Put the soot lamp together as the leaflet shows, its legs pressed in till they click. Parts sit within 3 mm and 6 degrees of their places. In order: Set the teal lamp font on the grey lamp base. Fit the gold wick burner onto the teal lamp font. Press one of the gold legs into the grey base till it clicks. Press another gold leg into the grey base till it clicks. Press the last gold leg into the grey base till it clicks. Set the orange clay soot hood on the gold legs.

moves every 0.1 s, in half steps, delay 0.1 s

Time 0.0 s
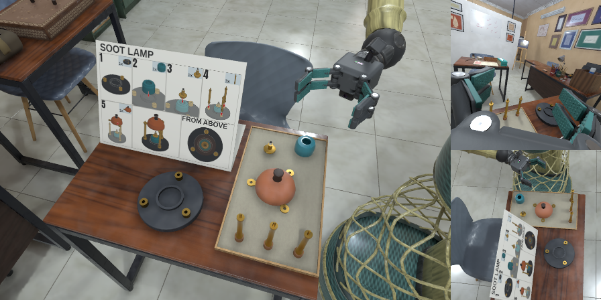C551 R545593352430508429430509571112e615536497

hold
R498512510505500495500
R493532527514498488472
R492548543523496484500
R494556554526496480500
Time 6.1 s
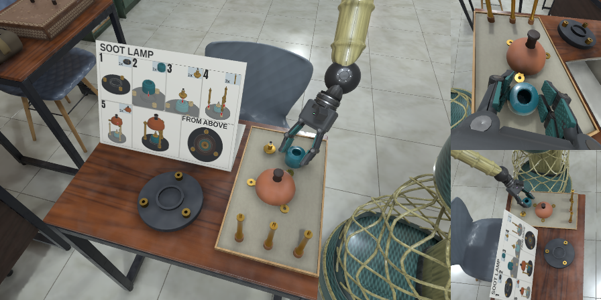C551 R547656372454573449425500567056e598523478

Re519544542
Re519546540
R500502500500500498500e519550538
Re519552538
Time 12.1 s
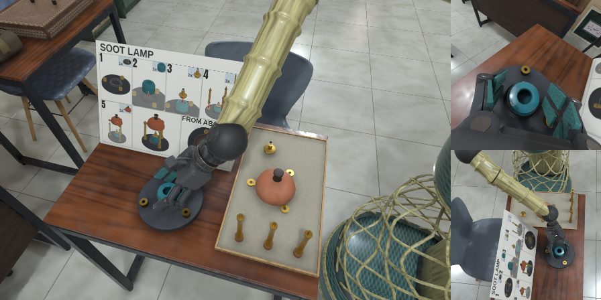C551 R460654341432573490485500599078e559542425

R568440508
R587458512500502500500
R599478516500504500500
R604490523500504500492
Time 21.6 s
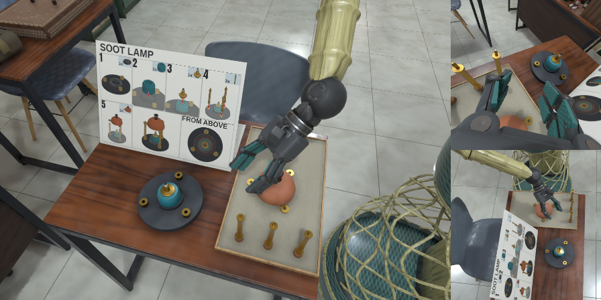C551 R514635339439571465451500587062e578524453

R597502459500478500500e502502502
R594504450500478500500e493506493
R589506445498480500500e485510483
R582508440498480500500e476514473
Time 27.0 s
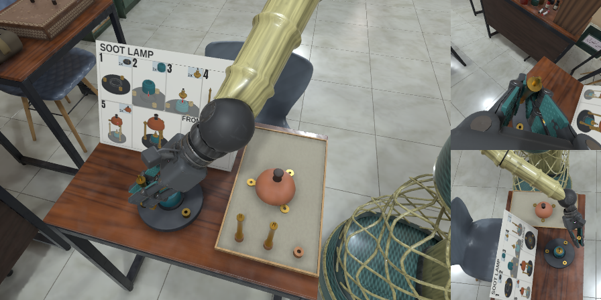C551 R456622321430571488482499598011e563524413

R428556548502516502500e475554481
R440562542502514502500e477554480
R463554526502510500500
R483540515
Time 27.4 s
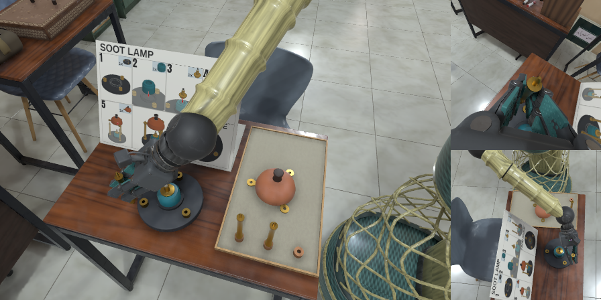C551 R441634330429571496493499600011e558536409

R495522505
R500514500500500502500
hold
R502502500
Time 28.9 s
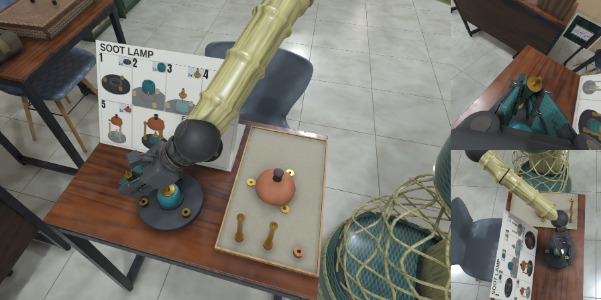C551 R444642337429570497494499600011e557540413

R502512500
R500510500
R500510500
hold
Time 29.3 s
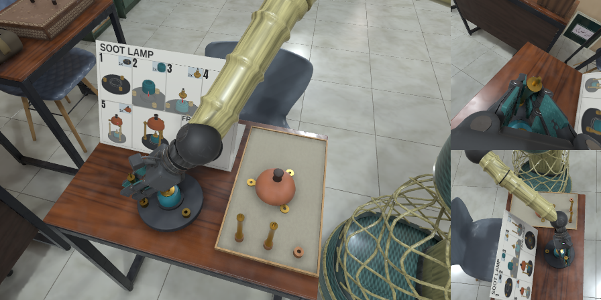C551 R444645337429570497494499600011e556542413

R502506500
hold
hold
R500500500
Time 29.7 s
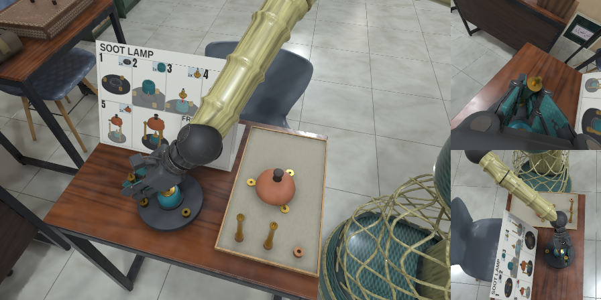C551 R444645337428570497494499600011e556542414

R500492498
R494484489
R487476481
R484476479
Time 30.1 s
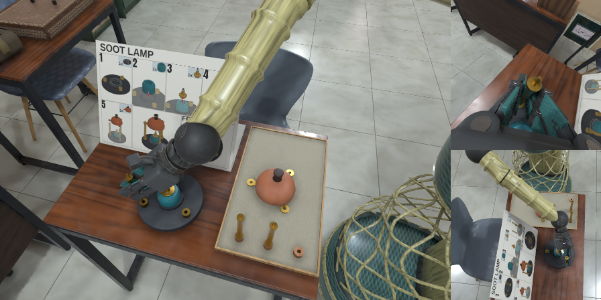C551 R443643335429570497494499600011e556542413

R485480481
R490486488
R495490493
hold
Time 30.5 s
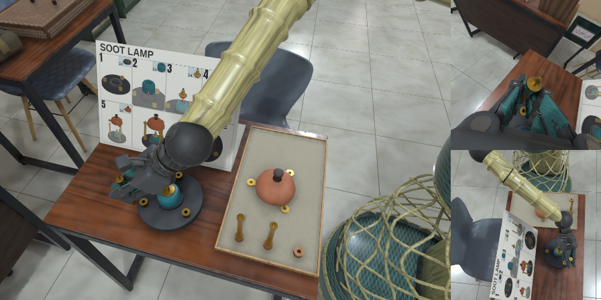C551 R440639332429570497495499600011e556541409

R500498498
hold
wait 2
R511508516
R523516529
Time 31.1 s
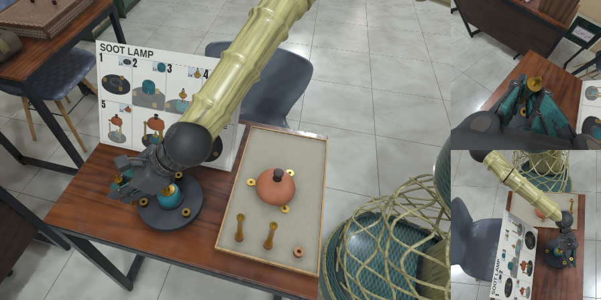C551 R440639332429570497494499600011e556541409

R521518528
R511516516
R505516505
R502512500
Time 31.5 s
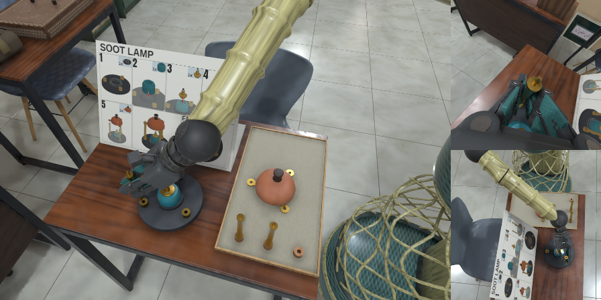C551 R444643337429570497494499600011e557541414

R502510500
R500510500
R500508500
hold
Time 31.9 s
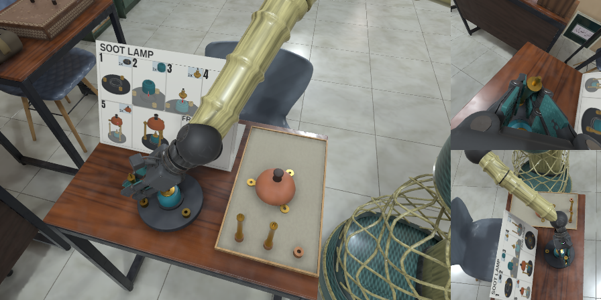C551 R444645337429570497494499600011e556543414

hold
R500500500
R500494500
hold
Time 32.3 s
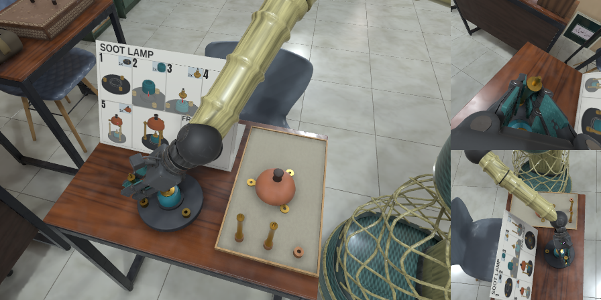C551 R444645337429570497494499600011e556543414

R504494501
R504498501
R500502500
R500506500
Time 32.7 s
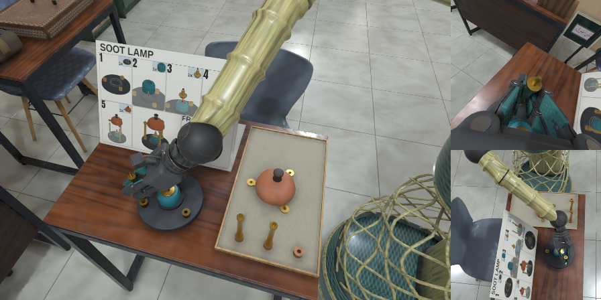C551 R444645337429570497494499600011e557542414

R500508498
R500506500
hold
hold
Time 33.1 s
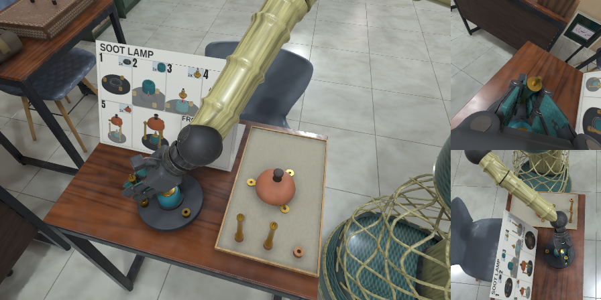C551 R444646337429570497494499600011e556543414

hold
R502508500e498500491
R502518500
R500522500
R500522500
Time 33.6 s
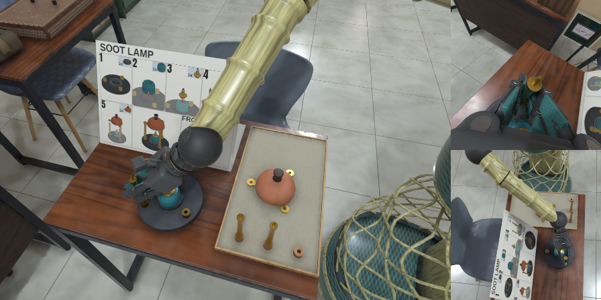C551 R444648337429570497494499600011e556544413

R500522500
hold
hold
R500508500
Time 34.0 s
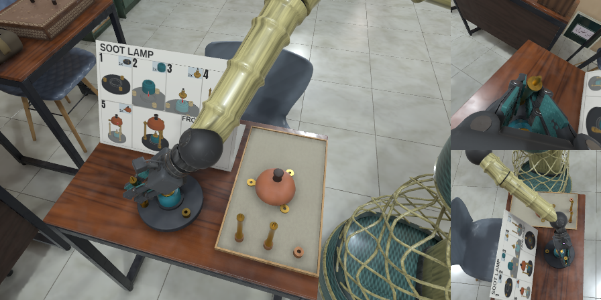C551 R444648337428570497494499600011e556544413

R500496500
R500494500
R500492500
hold
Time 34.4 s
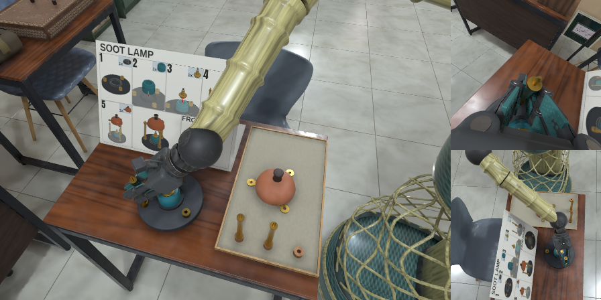C551 R444648337429570497494499600011e556544414

hold
R500492500502500500531
hold
R502498500
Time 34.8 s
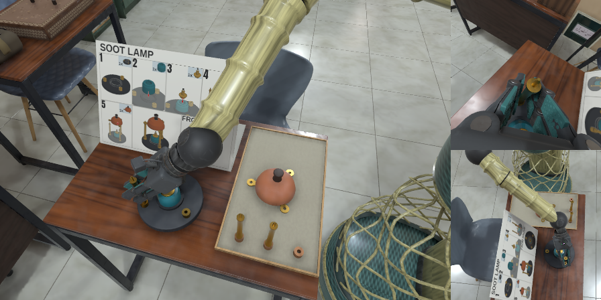C551 R444647337429570497495499600025e556544413

hold
hold
hold
hold
R524472500
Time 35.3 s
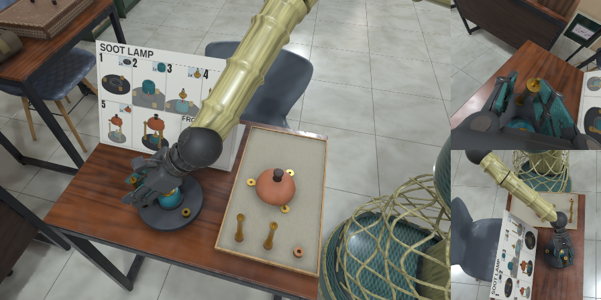C551 R444647337429570497494498600042e556543413

R551446501
R564432504
R570434505
R578442508498496498500
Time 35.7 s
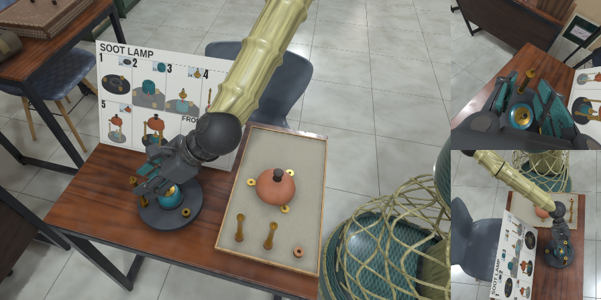C551 R455636338428570497494498600042e560534418

R586446506498494498500e541432540
R594452509500494498500
R597460505500492498520
R598470500498492498500
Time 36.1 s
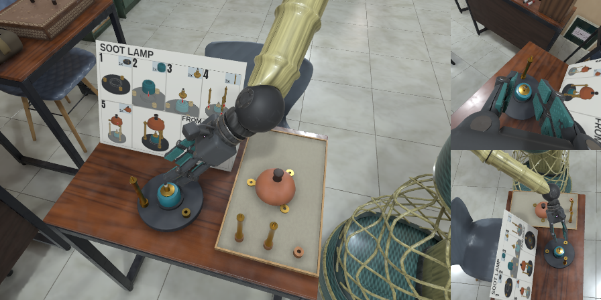C551 R475625339429570494490499599042e569519427

R601480494500492498500
R602488486500492498500
R602494478498492498500
R600504474500490498500
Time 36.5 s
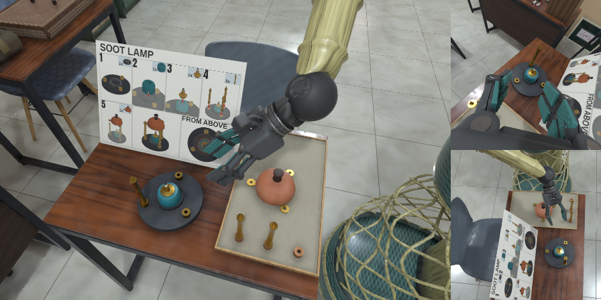C551 R497621338430571489484499599062e576512434

R599512471500490498500e506490499
R596520463498492500500e496498489
R593526456500492500500e485508481
R588534451500492498500e477518471
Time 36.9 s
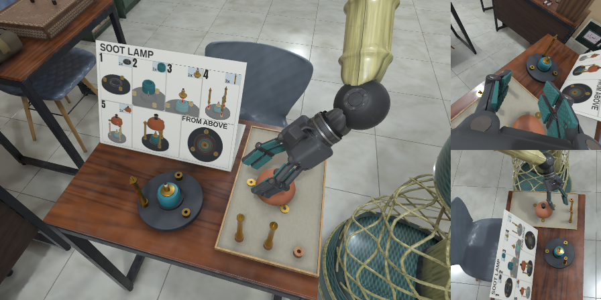C551 R518624331431571484477500597062e577510435

R581542448500492498500e468528462
R569550444500494498500e460538452
R557552445498494498500e461540446
R528542460498496500500e471532460
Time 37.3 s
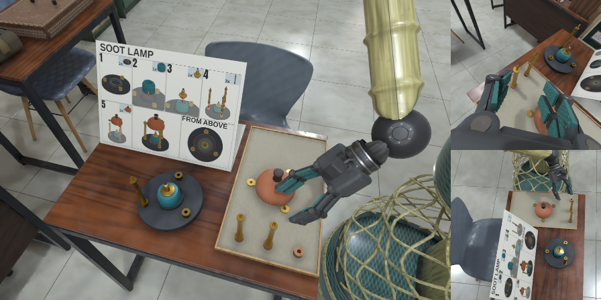C551 R535633319433571481472500596062e570516427

R502528478500498500500e480526476
R494518489
R495510493
hold
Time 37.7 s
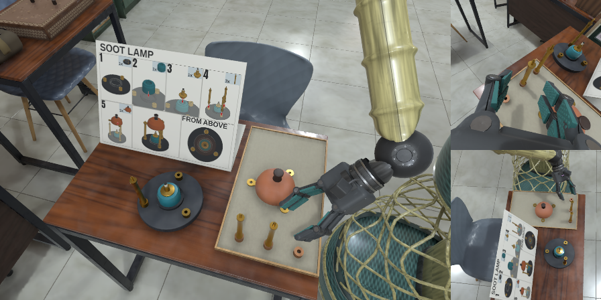C551 R536639315433571480471500596062e565522420

hold
hold
hold
hold
R473522493500498500480
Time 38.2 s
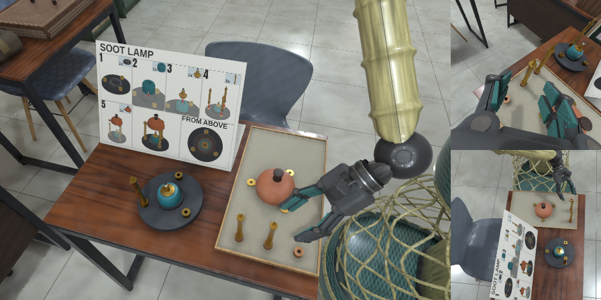C551 R536639315433571479471500596062e565522420

R448540486
R442544485
R452536487
R465524490500500502500
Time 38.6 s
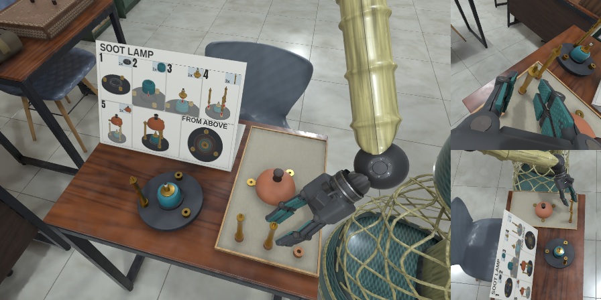C551 R527646312434572479470500595042e562529418

R475518493
R487510496
R496502499
hold
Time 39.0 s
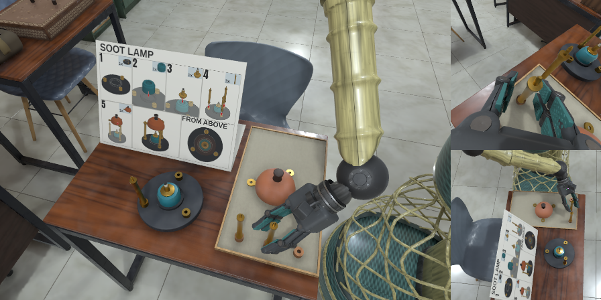C551 R522651310433571479470500595042e560533416

hold
R500500500500500500460
R500500500500500500460
R500498500500500500460
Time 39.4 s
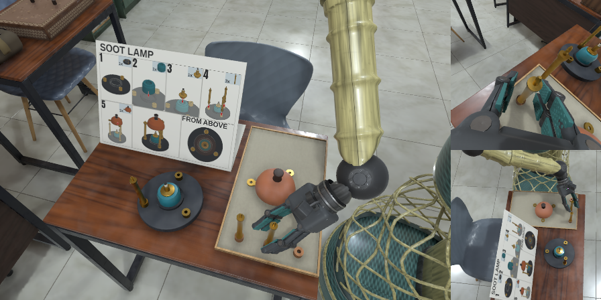C551 R522650311433571479470500595042e560533416

R500498500500500500474
hold
R500500498
hold
hold
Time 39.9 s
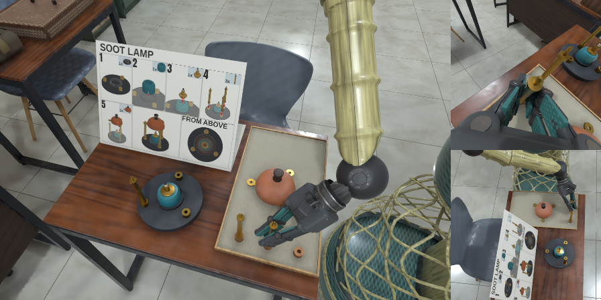C551 R522650311433571479470500595011e560533416

R500480500e508480499
R502460502e516462503
R504436511500502500500e526446515
R503422527500506500500e536436527
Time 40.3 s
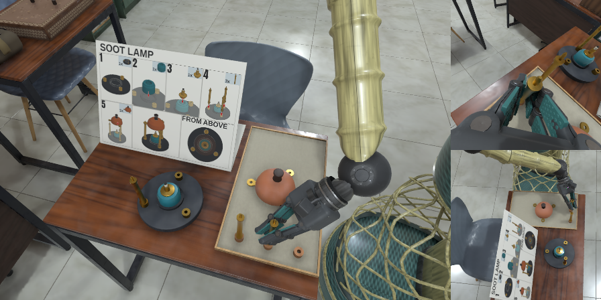C551 R522646311433571479470500595011e561529416

R492432553500510500500e539442542
R475452573502514500500
R450470574502512500500
R431482569500510500500
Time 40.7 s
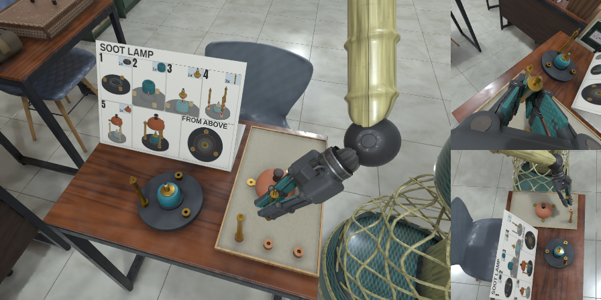C551 R520632321431571484477500597011e569517425

R419488563500508500500
R416490560502506500500e512498525
R417492556502506500500e509498518
R415494554500506502500e505504517
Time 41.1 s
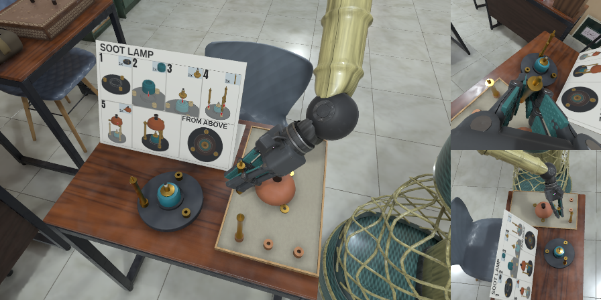C551 R503630335431571489483499598011e573516433

R411498551500508502500
R410500547500508502500
R408504538502508500500
R407512530502508500500
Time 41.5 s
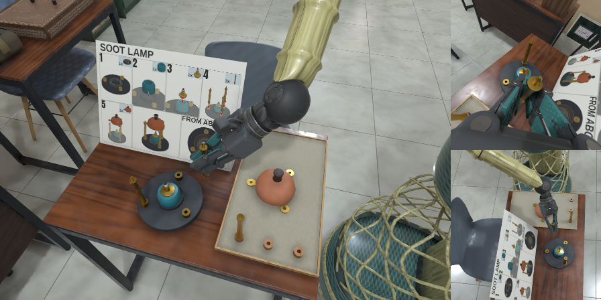C551 R483629346430571492488499599011e573518436

R409524520500508502500
R418536515500506502500e469544472
R448536509
R479530502502502502500
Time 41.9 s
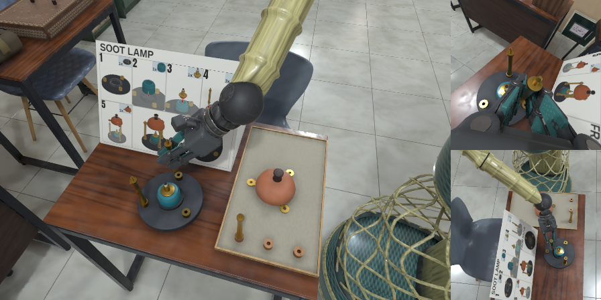C551 R463634352430571496494499600011e567525431

R496520499
R498512500500500500500
R500506500
R502502498
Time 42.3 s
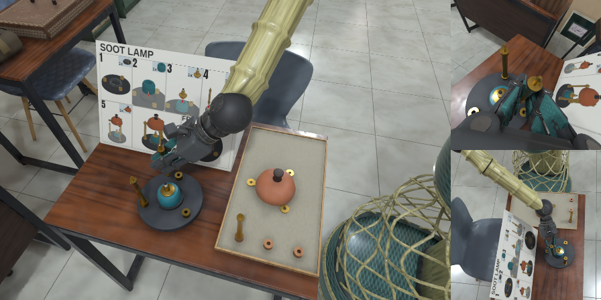C551 R460639352429570497494498600011e565529429

hold
hold
hold
R514506515
